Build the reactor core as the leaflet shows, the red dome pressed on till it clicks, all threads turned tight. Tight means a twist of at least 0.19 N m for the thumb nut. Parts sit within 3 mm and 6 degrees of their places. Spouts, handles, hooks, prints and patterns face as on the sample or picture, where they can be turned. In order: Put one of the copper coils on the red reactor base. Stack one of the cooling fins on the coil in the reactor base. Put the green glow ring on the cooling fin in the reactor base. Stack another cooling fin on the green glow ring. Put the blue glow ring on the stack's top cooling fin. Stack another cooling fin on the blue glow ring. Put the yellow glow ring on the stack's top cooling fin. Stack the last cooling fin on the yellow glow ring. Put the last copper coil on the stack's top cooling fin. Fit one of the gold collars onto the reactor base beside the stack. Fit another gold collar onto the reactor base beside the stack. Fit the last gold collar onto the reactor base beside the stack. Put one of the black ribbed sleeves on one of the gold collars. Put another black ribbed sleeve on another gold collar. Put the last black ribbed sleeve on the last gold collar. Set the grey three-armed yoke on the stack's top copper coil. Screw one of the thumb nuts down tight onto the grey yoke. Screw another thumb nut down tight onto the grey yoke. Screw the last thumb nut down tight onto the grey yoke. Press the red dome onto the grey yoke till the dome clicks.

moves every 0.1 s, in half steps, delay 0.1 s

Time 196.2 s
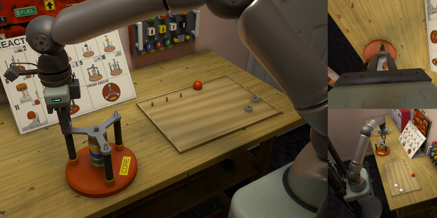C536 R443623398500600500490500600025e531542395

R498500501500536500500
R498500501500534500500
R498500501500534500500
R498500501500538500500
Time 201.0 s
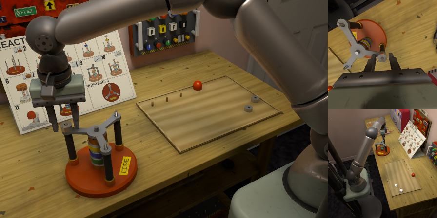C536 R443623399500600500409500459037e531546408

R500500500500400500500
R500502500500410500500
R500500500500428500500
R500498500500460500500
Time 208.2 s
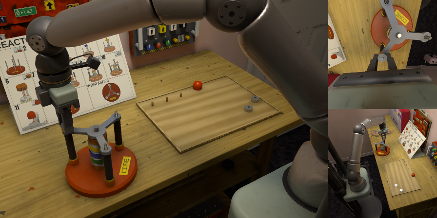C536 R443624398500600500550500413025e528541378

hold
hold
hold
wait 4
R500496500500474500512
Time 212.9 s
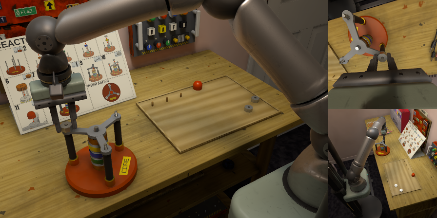C536 R443624399500600500404500472026e531546407

R500500500500560500500
R500500500500560500500
R500500500500558500500
R500500500500558500500
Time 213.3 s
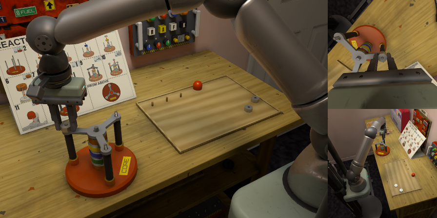C536 R443624399500600500402500518026e531544404

R500500500500560500500
R499500498500560500500
R499500498500560500500
R500500500500560500500
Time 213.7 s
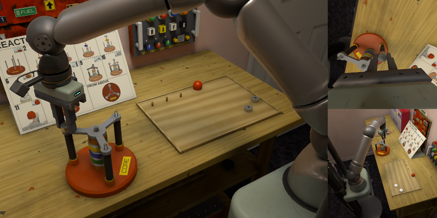C536 R443624399500600500420500560026e531543401

R500500500500558500500
R500500500500558500500
R500500500500560500500
R500500500500560500500
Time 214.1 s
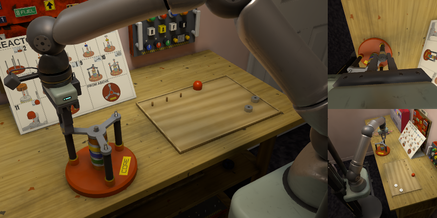C536 R443624399500600500455500589026e531542398

R500500500500558500500
R500500500500560500500
R498500501500560500500
R498500501500560500500
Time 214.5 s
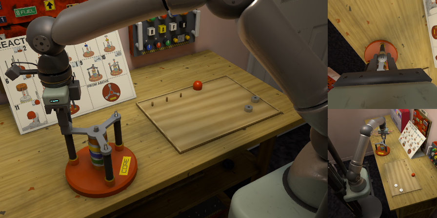C536 R443624398500600500499500600026e531542395

R498498501500560500500
R498498501500560500500
R498498501500562500500
R498498501500560500500
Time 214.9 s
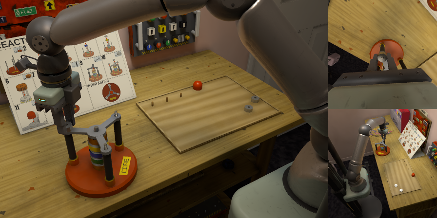C536 R443624398500600500542500591026e530541392

R500500500500492500500
hold
hold
hold
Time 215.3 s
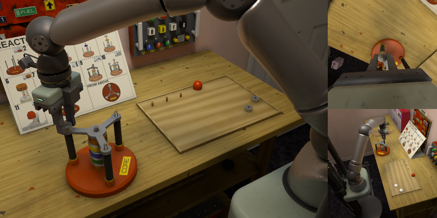C536 R443624398500600500540500591025e530541392

hold
R500500500500502500500
R500500500500508500500
R500500500500510500500
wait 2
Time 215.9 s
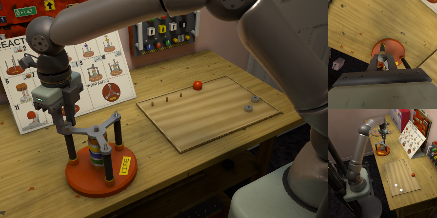C536 R443624398500600500543500590026e530541392

hold
hold
R500500500500504500512
hold
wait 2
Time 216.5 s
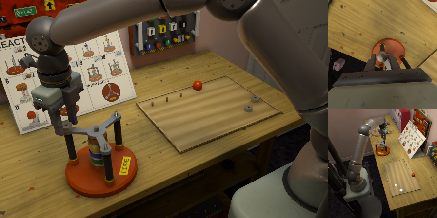C536 R443624398500600500544500590038e530541392

hold
hold
R502484499
R507466502500500500506
R525446512500498500500
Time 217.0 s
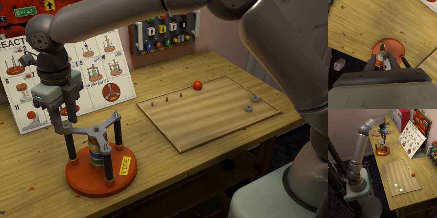C536 R444620399500600500544500590044e531540392

R547434524500494500500
R571446534500488500500
R589468543500484500500
R597488547499480498500
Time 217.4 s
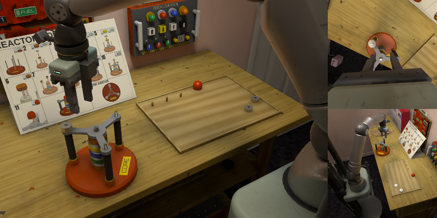C536 R458609406500600500537500593044e546530393

R597502547499476498500
R597514547500476500500
R597518547500476500500
R597522547501474497500
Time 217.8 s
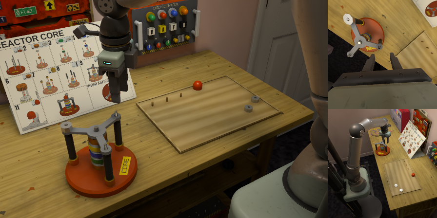C536 R480611417500600500519500598044e562522393

R595526547501474497500
R594528545500476500500
R594530545500476500500
R595530547499476498500
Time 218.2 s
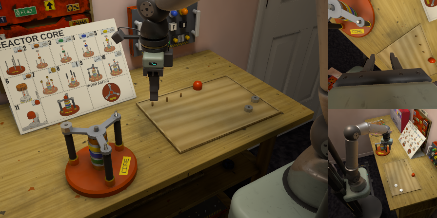C536 R501618427500600500500500600044e573518391

R594530545499476498500
R594530545500476500500
R594530545502476499500
R595530547502474499500
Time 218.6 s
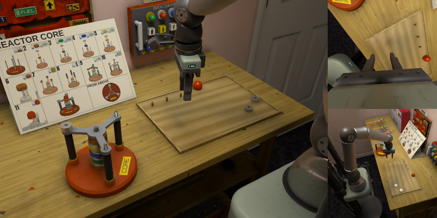C536 R522624438500600500481500598044e581517390

R594530545500474500500
R594530545500476500500
R594530545499476498500
R594530545501476497500
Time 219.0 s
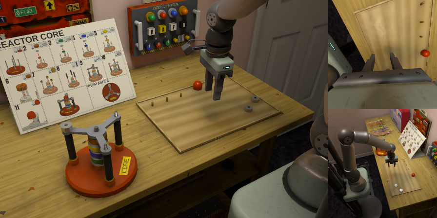C536 R543631449500600500463500593044e584516391

R594530545502476499500
R594532544500478500500
R590536545500482500500
R577544539502488499500
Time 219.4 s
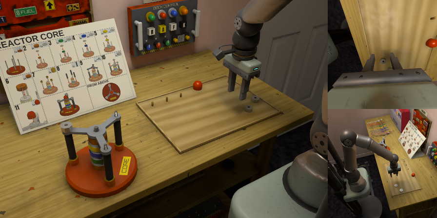C536 R563639459500600500448500586044e586518397

R564548531502494499500
R538542518
R515530507
R504516501
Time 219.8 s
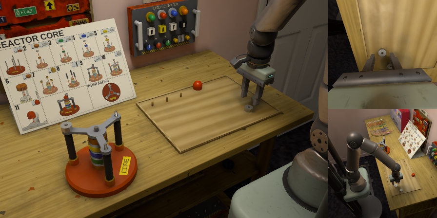C536 R573648463500600500446500584044e586520406

hold
hold
hold
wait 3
R498508501
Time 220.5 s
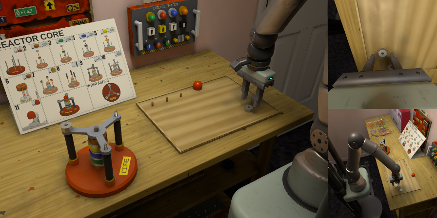C536 R573648464500600501446500584044e585520406

R499518503
R499526503
R500530500
R500526500
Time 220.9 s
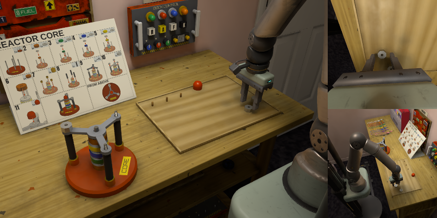C536 R573653464500600500446500584044e584522411

R500516500
hold
hold
R500500500500498500470
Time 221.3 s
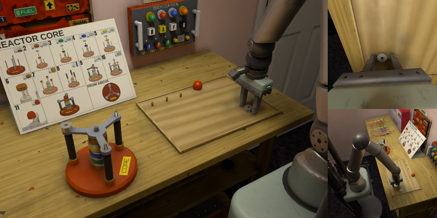C536 R573656464500600501446500584044e584523413

hold
hold
hold
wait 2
R497486499
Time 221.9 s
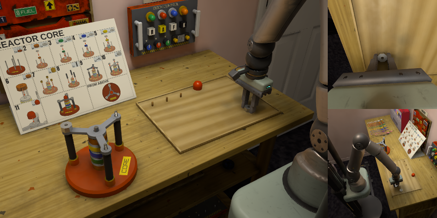C536 R573656464500600501445500584026e584523413

R494470494
R474458480
R451454462499496498500
R433456447499488498500
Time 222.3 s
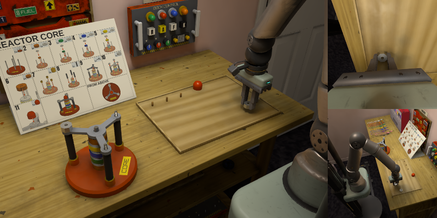C536 R568649461500600501445500584026e584519403

R425464442498480501500
R419472439498474501500
R419474439500472500500
R419474439500470500500
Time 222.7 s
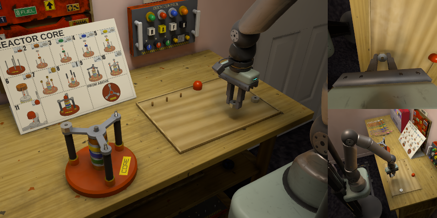C536 R552641447501600500432500573026e584517392

R419476437499470503500
R419476437499470503500
R419476437498472501500
R419476439498472501500
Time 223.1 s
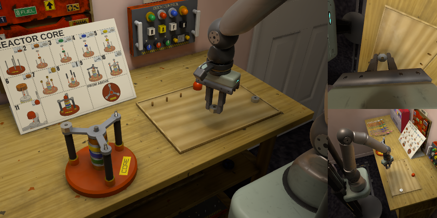C536 R534635433500600501417500556026e583516387

R419476439500470500500
R419476439500470500500
R419476439498470501500
R419476439498470501500
